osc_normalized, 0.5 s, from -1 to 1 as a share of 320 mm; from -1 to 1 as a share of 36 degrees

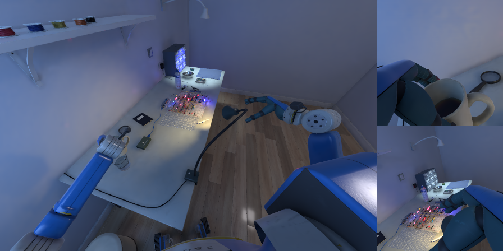R 479 -380 408, 47 69 -54, 86 -49 12, 96, tips 15 -12 123, 21 106 124, 4 106 125. L 621 251 203, 44 -7 -90, -50 -85 -17, 74, tips 15 -1 125, 21 -93 127, 4 -87 125. Base. Camera 132 -22 743, 68 -18 -71, -26 -97 0

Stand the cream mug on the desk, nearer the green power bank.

[0.000, -0.001, 0.000, 0.000, 0.000, 0.000, -1.00, 0.000, 0.000, 0.000, 0.000, 0.000, 0.000, 0.000, 0.000, 0.000, 0.005, -0.245, -0.001, -0.007, -0.005, -0.572, -0.23, 0.000, 0.000, 0.000, 0.000, 0.000, 0.000, 0.000, 0.000, 0.000, 0.000, 0.000, 0.000]
